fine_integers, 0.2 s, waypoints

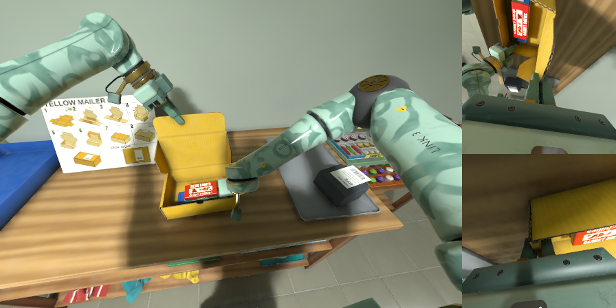R 483 -98 41, 41 -2 -91, 5 100 0, 9. L 600 41 288, -3 -47 -88, 100 -6 0, 4. Base. Head -13 42. Camera 173 -18 517, 72 -16 -68, -22 -98 0
48256,-9840,4053,687,27192,-99,892,60035,4146,28773,20062,18968,-5006,374,0,0,0,-2191,7417

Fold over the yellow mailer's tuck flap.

48219,-9814,4072,711,27195,-93,0,59480,4165,28736,19914,18384,-4030,686,10,-3,-3,-2197,7417
